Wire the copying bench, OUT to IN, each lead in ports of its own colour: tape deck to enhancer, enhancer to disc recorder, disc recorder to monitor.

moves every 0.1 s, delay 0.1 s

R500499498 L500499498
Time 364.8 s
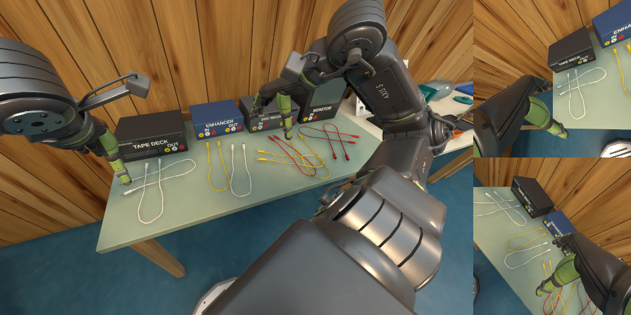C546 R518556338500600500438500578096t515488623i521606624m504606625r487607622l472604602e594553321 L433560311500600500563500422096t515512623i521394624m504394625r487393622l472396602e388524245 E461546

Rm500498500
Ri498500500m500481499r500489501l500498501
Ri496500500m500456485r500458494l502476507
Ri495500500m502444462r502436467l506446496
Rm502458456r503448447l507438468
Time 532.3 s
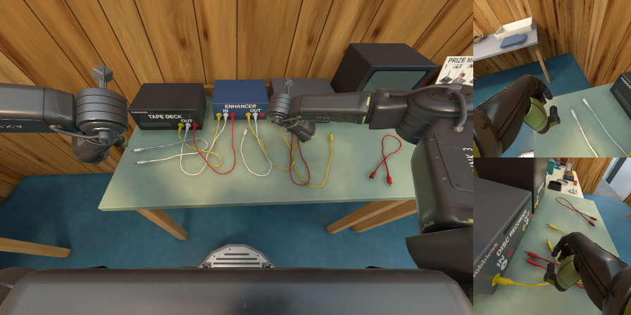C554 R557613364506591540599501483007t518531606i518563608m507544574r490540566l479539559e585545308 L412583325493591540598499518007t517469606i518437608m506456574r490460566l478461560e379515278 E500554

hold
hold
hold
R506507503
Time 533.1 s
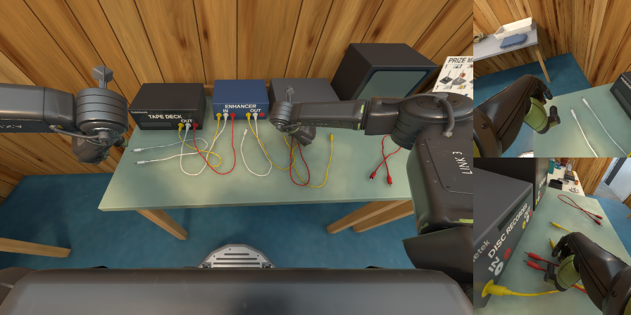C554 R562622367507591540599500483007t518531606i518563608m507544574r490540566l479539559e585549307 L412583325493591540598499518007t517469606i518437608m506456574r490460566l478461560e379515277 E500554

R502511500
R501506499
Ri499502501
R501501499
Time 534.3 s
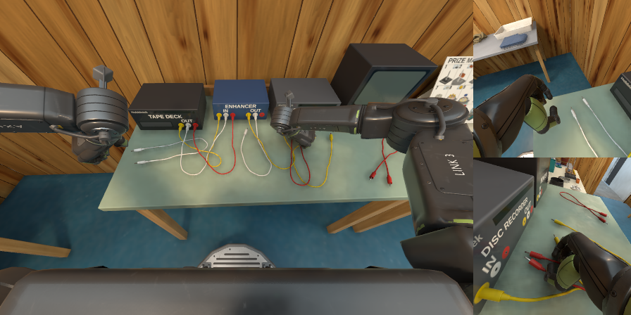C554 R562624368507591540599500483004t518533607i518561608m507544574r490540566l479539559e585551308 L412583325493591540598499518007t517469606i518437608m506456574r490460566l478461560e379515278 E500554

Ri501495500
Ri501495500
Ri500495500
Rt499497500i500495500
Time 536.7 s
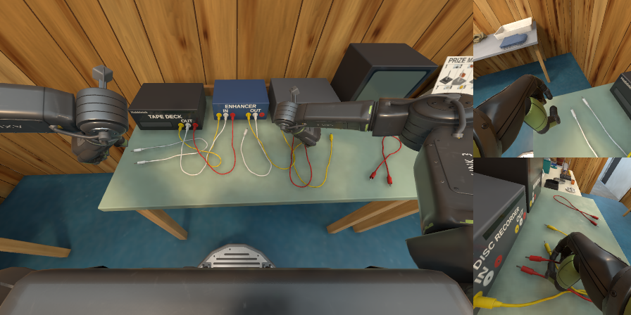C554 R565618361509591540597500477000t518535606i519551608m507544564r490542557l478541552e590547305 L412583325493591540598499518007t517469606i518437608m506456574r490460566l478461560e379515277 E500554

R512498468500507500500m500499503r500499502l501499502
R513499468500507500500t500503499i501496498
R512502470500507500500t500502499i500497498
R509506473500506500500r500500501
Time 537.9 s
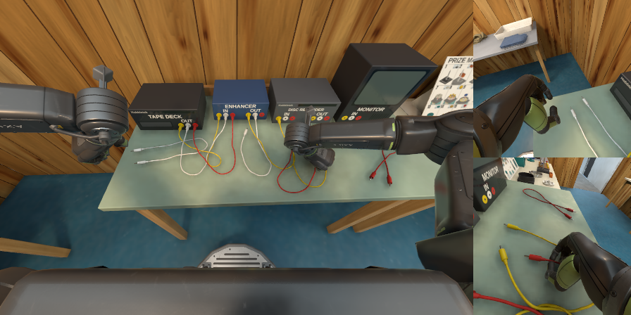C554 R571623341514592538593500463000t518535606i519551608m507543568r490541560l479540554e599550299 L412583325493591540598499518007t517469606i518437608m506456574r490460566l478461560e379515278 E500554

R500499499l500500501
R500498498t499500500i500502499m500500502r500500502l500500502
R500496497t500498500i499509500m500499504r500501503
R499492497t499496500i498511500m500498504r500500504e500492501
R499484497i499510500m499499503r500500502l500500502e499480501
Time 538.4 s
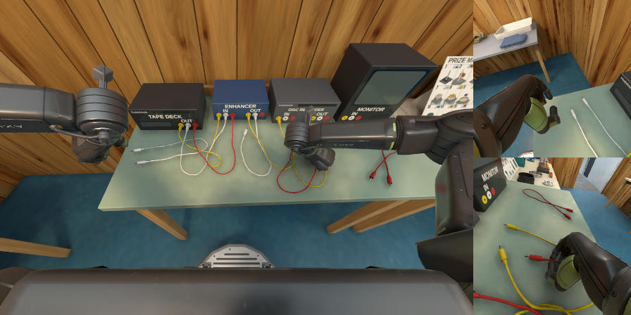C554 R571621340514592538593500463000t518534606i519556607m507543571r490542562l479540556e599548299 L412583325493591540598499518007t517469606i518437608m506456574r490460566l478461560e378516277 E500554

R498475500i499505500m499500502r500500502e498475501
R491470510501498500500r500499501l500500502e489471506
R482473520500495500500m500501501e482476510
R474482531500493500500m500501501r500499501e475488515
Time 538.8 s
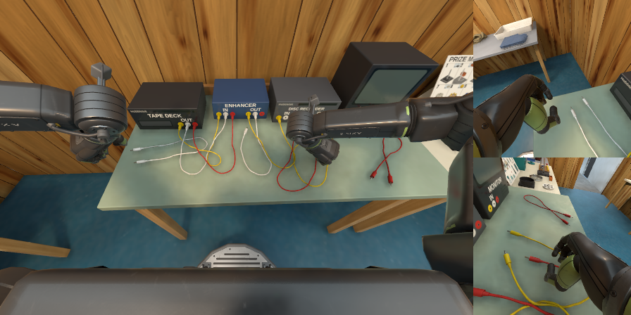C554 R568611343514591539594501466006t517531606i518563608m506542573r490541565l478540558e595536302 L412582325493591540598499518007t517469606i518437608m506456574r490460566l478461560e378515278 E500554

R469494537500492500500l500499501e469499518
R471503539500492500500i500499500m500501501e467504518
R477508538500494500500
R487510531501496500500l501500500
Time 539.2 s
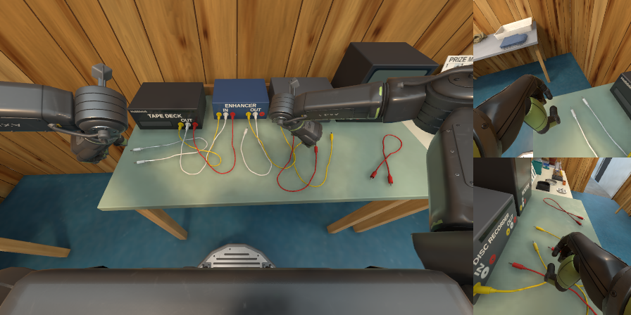C554 R556609360509592539597500476007t517531606i518563608m506543574r490540566l478539559e581537309 L412582325493591540598499518007t517469606i518437608m506456574r490460566l478461560e379515277 E500554

R496512522
R501508511
R501502503
hold
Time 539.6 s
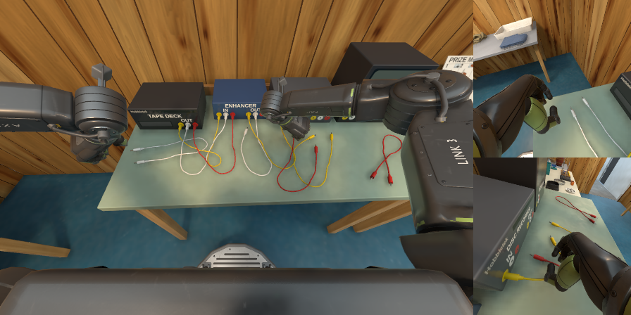C554 R554613368509591540598500479007t517531606i518563608m506543574r490540566l479539559e577540311 L412582325493591540598499518007t517469606i518437608m506456574r490460566l478461560e379515277 E500554

hold
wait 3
R502500499
hold
hold
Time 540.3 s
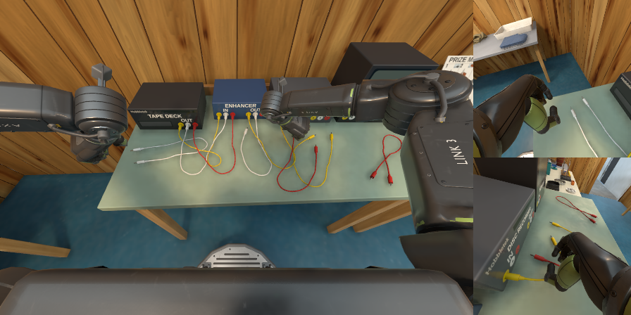C554 R554613368509591540598500479007t517531606i518563608m506543574r490540566l479539559e577540311 L412582325493591540598499518007t517469606i518437608m506456574r490460566l478461560e379515277 E500554

hold
R504507502
R508515505
R509518506
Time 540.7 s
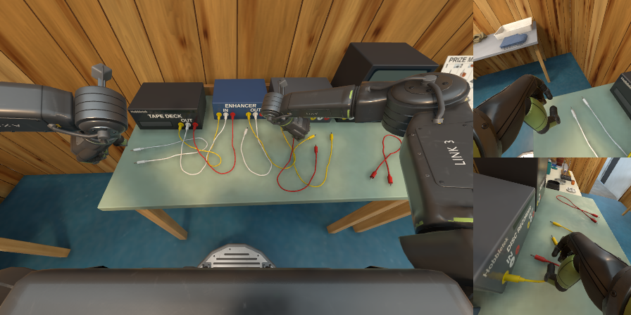C554 R555617370509591540598500479007t517531606i518563608m506543574r490540566l479539559e577543311 L412582325493591540598499518007t517469606i518437608m506456574r490460566l478461560e379515277 E500554

R509517505
R505515502500500500500
R502511500
hold
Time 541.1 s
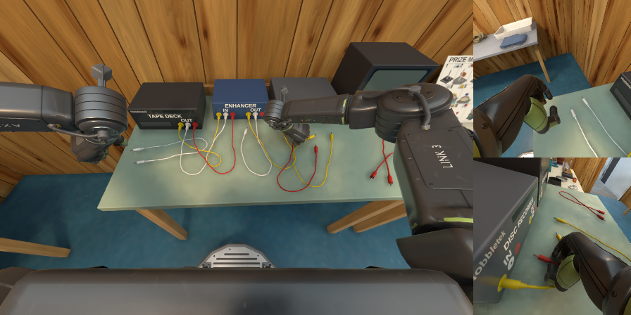C554 R558624371509591540598500479007t517531606i518563607m506543574r490540566l479539559e577547311 L412582325493591540598499518007t517469606i518437608m506456574r490460566l478461560e379515277 E500554

R500501499
Rt500500501
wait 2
Rt500504501i500495501
R501501499
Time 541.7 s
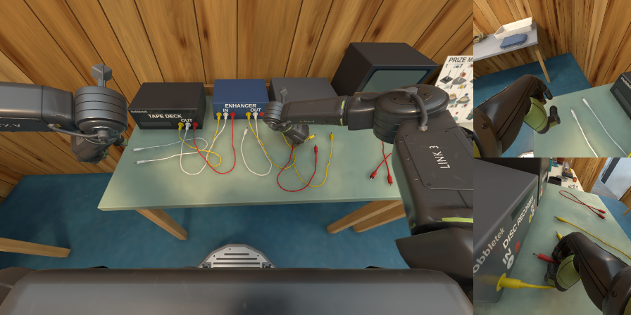C554 R558624372509591540598500479006t517532606i518563608m506543574r490540566l479539559e577547312 L412582325493591540598499518007t517469606i518437608m506456574r490460566l478461560e379515277 E500554

Rt500504500
Ri501495500
Ri501495500
Rt500497500i501495500
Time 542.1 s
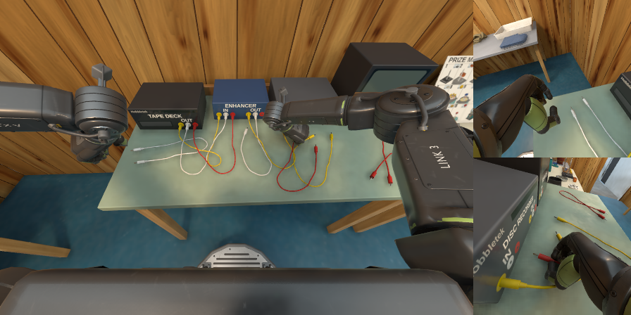C554 R558624372509591540598500479000t518536606i519557608m506543574r490540566l479539559e577547311 L412582325493591540598499518007t517469606i518437608m506456574r490460566l478461560e379515277 E500554

Rt500498500i500499500
Rt500502499i500497498m500500499r500500499l500500499
Rt500505498i500496497m500500497r500500497l500500497
hold
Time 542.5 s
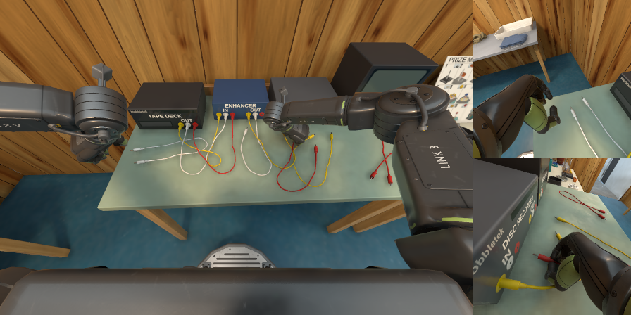C554 R558624371509591540598500479000t518535606i519555607m506544574r490540565l479539559e577547311 L412582325493591540598499518007t517469606i518437608m506456574r490460566l478461560e379515277 E500554

R500498499t500505498i501496498m500500497r500500497
R501494499m500500497r500500497l501501498
R501487496t500503499i500497499m500500497l501501498
R501482490t500502500i500498500m500500497r500500497l501501498
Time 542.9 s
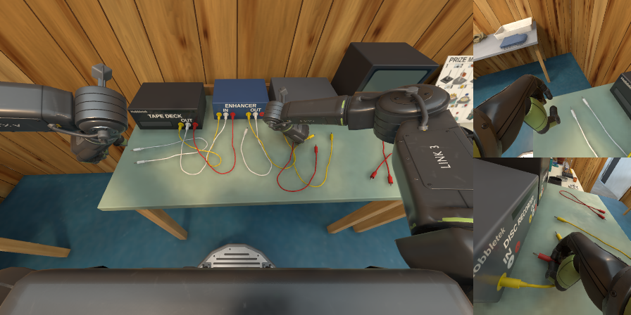C554 R558622371509591540598500479000t517536605i519553607m506544570r490540561l479540555e577545311 L412582325493591540598499518007t517469606i518437608m506456574r490460566l478461560e379515277 E500554

R498479486500499501500t500501500m500500497r500501498l500501498
R492476485501498502500l500500499
R481479489502497504500t500503499m500501500r499501500
R469487498504494507500m500500501l500499501
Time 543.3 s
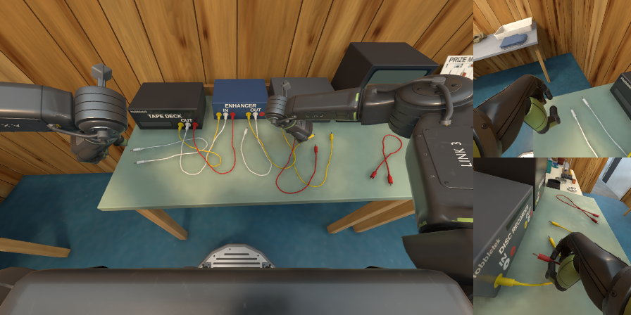C554 R555613366506591541598502481000t517536606i519553608m506544566r490541559l479541553e581540309 L412582325493591540598499518007t517469606i518437608m506456574r490460566l478461560e378515277 E500554

R459494505504492509500
R456498508504492510500
R458500510504492510500
R461502513504492509500
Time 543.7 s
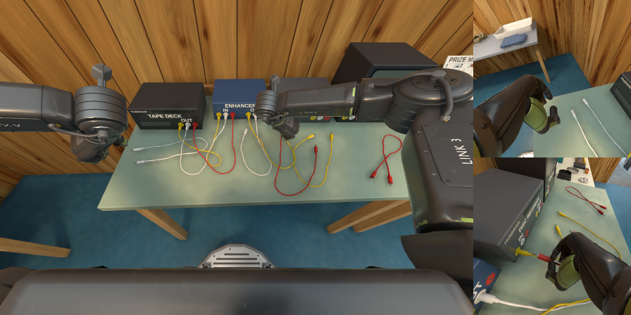C554 R536611369489588546598517493000t517536606i519554608m506544567r490541560l478540554e575540312 L412582325493591540598499518007t517469606i518437608m506456574r490460566l478461560e379515277 E500554

R470505518503494507500
R483509523502497505500
R493511524501499503500i501497499
R499510521t501504498i501496498m500500499l500501499
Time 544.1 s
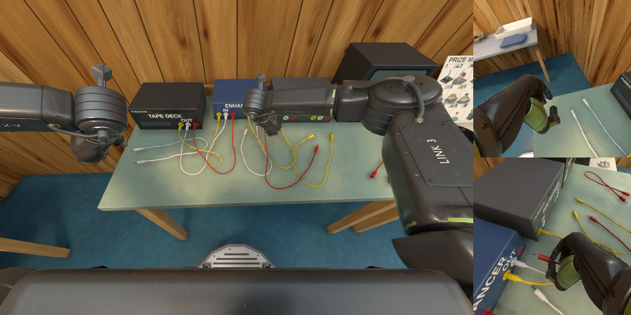C554 R525614378478585548597525500000t517536606i519554608m506544567r490541560l478540554e568545314 L412582325493591540598499518007t517469606i518437608m506456574r490460566l478461560e379515277 E500554

R501506514m500501498r500501499
R501502505r500501498l500501498
Rt501503499i500498499r500501499l501500500
Rm500500501
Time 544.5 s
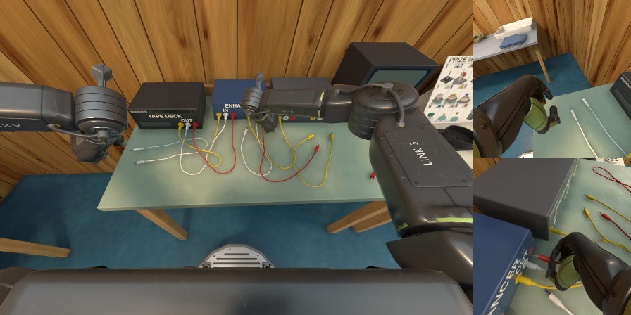C554 R524617383477585548597526500000t517536606i519553608m506545566r490542558l478541553e565547314 L412582325493591540598499518007t517469606i518437608m506456574r490460566l478461560e379515277 E500554

Rm500499502r500500501
Rr500499502l500499501
hold
hold
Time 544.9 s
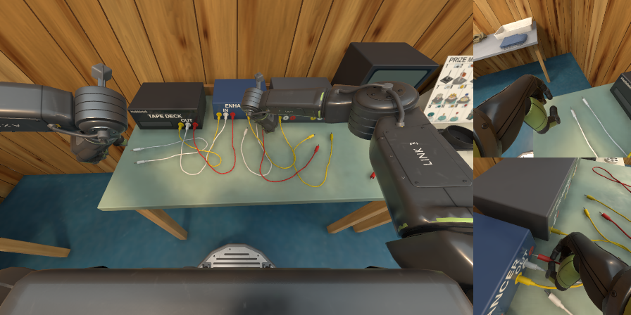C554 R524617383477585548597526500000t517536606i519553608m506544567r490541560l478540554e565547314 L412582325493591540598499518007t517469606i518437608m506456574r490460566l478461560e379515277 E500554

R503500500498500500500
R504502501496501500500
R504503501495501500500
R504502501495501500500
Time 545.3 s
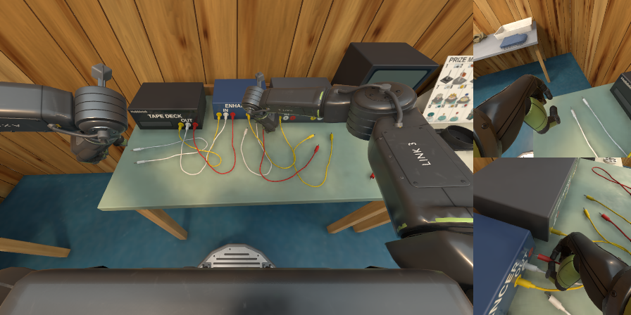C554 R525618384478587544597526498000t517536606i519553608m506544567r490541560l478540554e564547315 L412582325493591540598499518007t517469606i518437608m506456574r490460566l478461560e379515277 E500554

R503500502
R501499503
R501499504
R501499503
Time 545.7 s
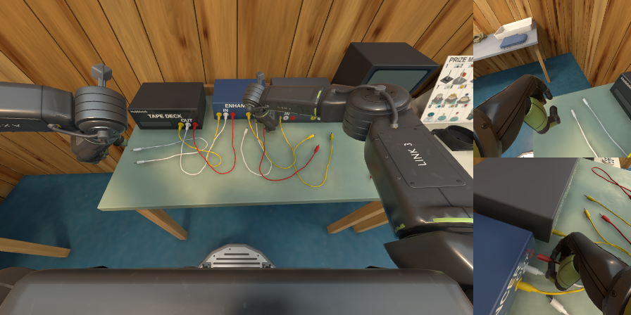C554 R526619386478588542597526497000t517536606i519553608m506544567r490541560l478540554e563548315 L412582325493591540598499518007t517469606i518437608m506456574r490460566l478461560e379515277 E500554

R501499501
hold
hold
R501499500
hold
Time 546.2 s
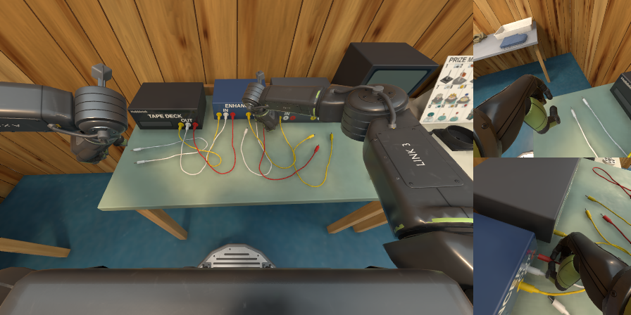C554 R526619386478588542597526497000t517536606i519553608m506544567r490541560l478540554e562548315 L412582325493591540598499518007t517469606i518437608m506456574r490460566l478461560e379515277 E500554

hold
R500497501505502500500t501504498i501496498
R500495502510503500500t501507497i501494497m500501498r500501498l501501499
R501496504t501508496i501493496r500501497l501501498
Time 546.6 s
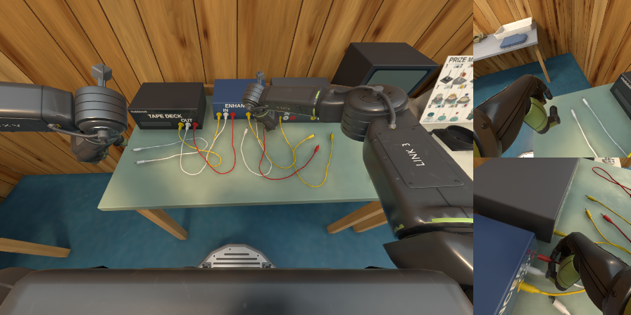C554 R526618386479586547597526497000t517536606i519554608m506544567r490541560l478540554e563548315 L412582325493591540598499518007t517469606i518437608m506456574r490460566l478461560e379515277 E500554

R501497506503500500500t501508496i501491495m500500497
R500498507t501509496m500500497r500501498l500501498
R499498507r500501498
R499497508
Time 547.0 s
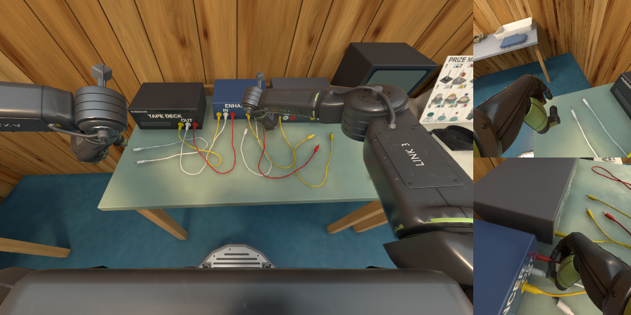C554 R526618388480584550597525497000t517537606i519554608m506544564r490542557l478541552e562549315 L412582325493591540598499518007t517469606i518437608m506456574r490460566l478461560e379515278 E500554

R500497508
hold
hold
R499498503
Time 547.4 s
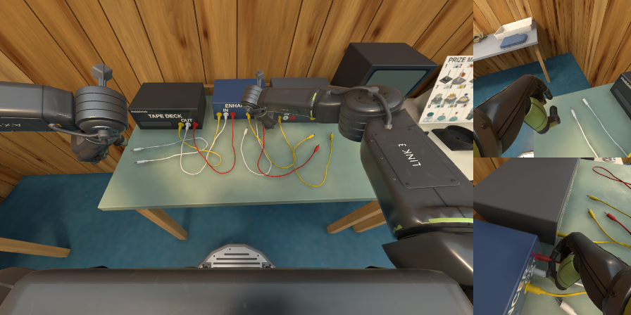C554 R526618390480584551597526497000t517538606i519554608m506544563r490543556l478542551e561549315 L412582325493591540598499518007t517469606i518437608m506456574r490460566l478461560e379515278 E500554

hold
hold
hold
R500498499
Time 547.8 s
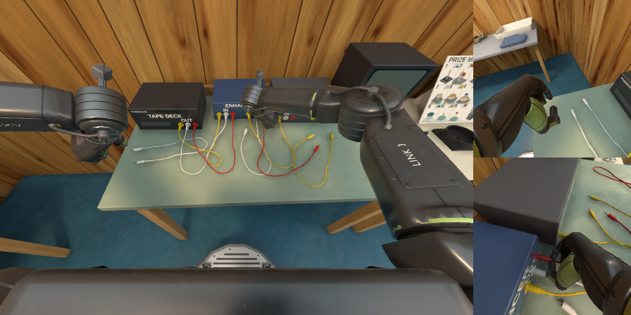C554 R526618390480584551597526497000t517538606i519554609m506544563r490543556l478542551e561549315 L412582325493591540598499518007t517469606i518437608m506456574r490460566l478461560e379515277 E500554

R501499498
R501499497500500500500
R501499495t501506497i501493496m500501499
Rt501505497
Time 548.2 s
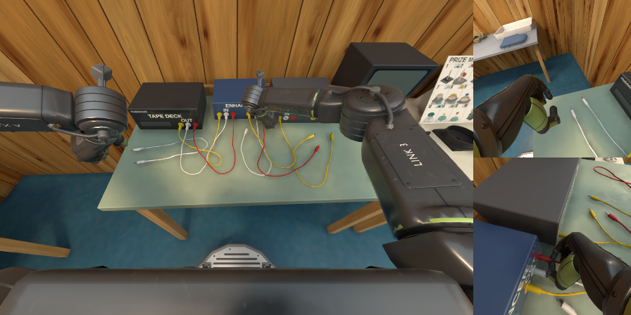C554 R526618390480584551597526497000t517538607i519554608m506544563r490543556l478542551e562548315 L412582325493591540598499518007t517469606i518437608m506456574r490460566l478461560e379515277 E500554

Rt501506496
Rt501507496i502492496
Rt501509495i502491495
hold
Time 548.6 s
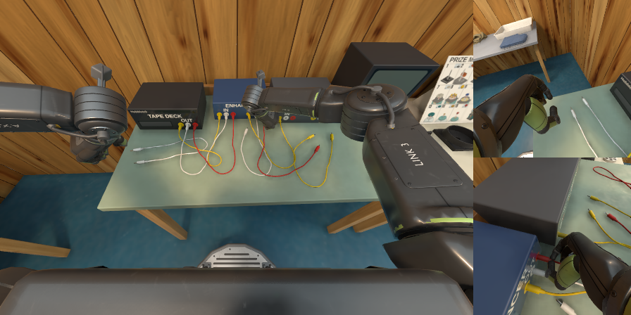C554 R526618389480584551597526497000t519537607i521553609m506545562r490543556l478542551e562548315 L412582325493591540598499518007t517469606i518437608m506456574r490460566l478461560e379515277 E500554

Ri500490494
Ri499490493m500500501
Rt499506496i498494494m500499503r500499502l500499501
R500498497t498499499i497501497m500499506r500497504l501498503
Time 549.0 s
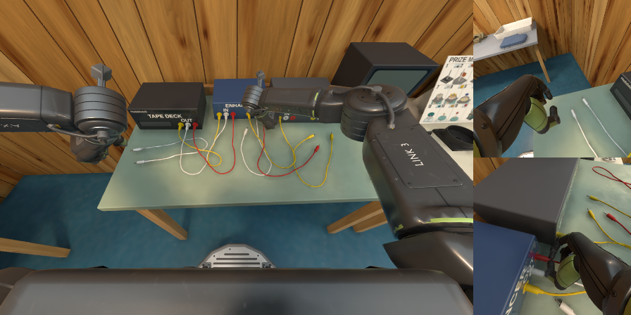C554 R526618389480584551597526497000t519537607i520553609m506545563r490543557l478541551e562548315 L412582325493591540598499518007t517469606i518437608m506456574r490460566l478461560e379515277 E500554

R500496495t499495500i498508499m500499509r500498508l501498507
R501493493t499494500i499510500m500501507r500499507
R501487490i499509500m500500502
R500482485i499503500m500500502r500500502l500500502
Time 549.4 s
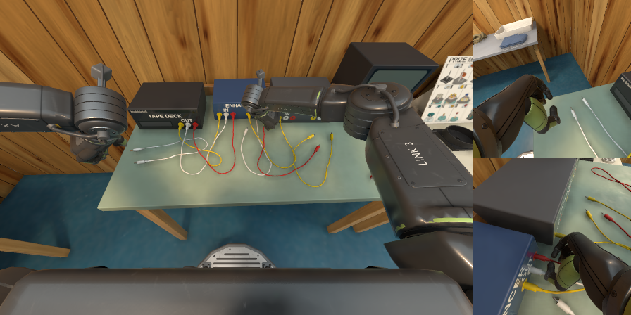C554 R526615387479584551597526497007t518532606i518563608m506545571r490540565l479539558e564546315 L412582325493591540598499518007t517469606i518437608m506456574r490460566l478461560e379515277 E500554

R495478480499503497500m500499503r500500501
R490477477497506494500r500500501l500500501
R483483480495508492500
R481491485495509491500
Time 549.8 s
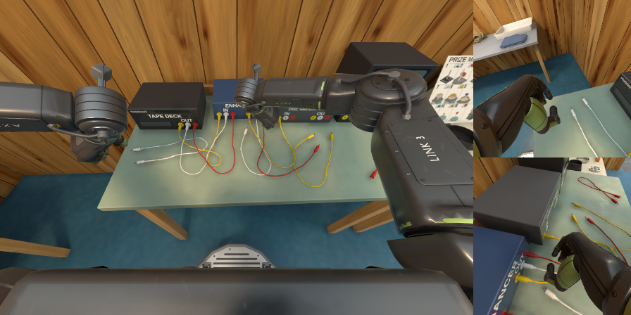C554 R522606378490587549598518489007t518531606i518563608m507544574r490540566l479539559e560541315 L412582325493591540598499518007t517469606i518437608m506456574r490460566l478461560e379515277 E500554

R483495489496508493500
R489496492496506495500
R496498495498503497500
R500499498
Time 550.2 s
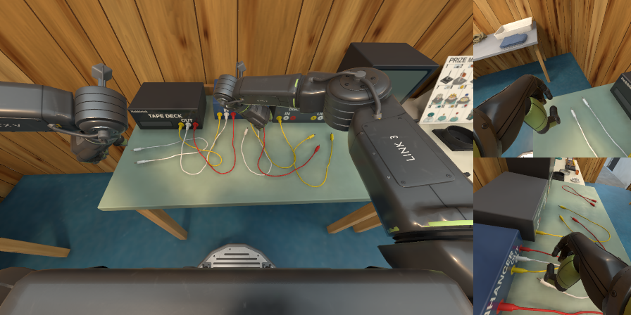C554 R517605375502590545597509479007t518531606i518563608m507544574r490540566l479539559e550542316 L412582325493591540598499518007t517469606i518437608m506456574r490460566l478461560e379515277 E500554

R501499499
hold
hold
hold
B500504500
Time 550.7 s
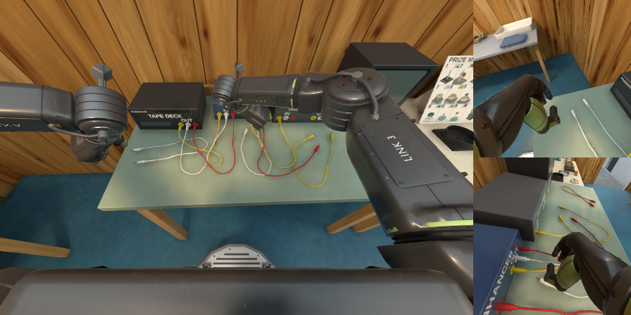C554 R517605375502589545597508479007t518531606i518563608m507544574r490540566l479539559e549542316 L412582325493591540598499518007t517469606i518437608m506456574r490460566l478461560e379515277 E500554

B499514501
B498524501
B498527501
B499518500
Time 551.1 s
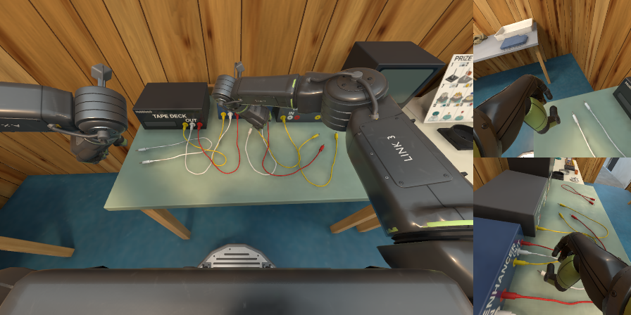C554 R517605375502589545597509479007t518531606i518563608m507544574r490540566l479539559e549542316 L411582325493591540598499518007t517469606i518437608m506456574r490460566l478461560e378515277 E500554

R501499499500501500500
R508500500
hold
hold
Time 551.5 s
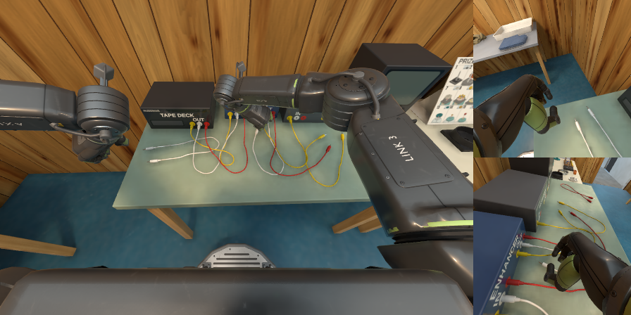C554 R518605375502590545597509478007t518531606i518563608m507544574r490540566l479539559e549542316 L413582325493591540598500518007t517469606i518437608m506456574r490460566l478461560e379514278 E500554

hold
hold
hold
hold
